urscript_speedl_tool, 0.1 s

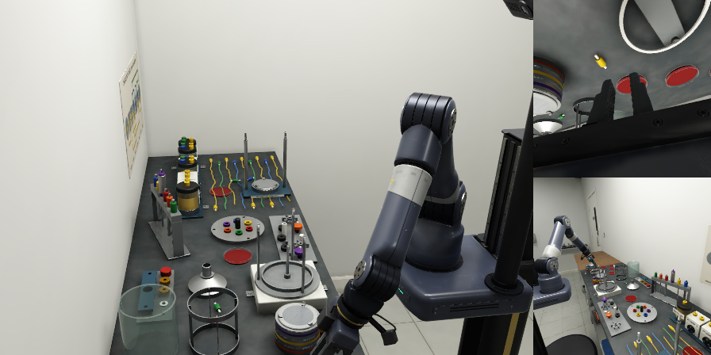R 104 745 812, -45 89 4, -8 0 -100, 22. Base. Camera 1713, 0 39 92, 100 0 0

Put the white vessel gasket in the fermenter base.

speedl(in_tool([0.051, 0.055, 0.074, -0.01, -0.08, 0.05]), a=5)
rq_move(204)
set_base([0.000, 0.000, 0.00])
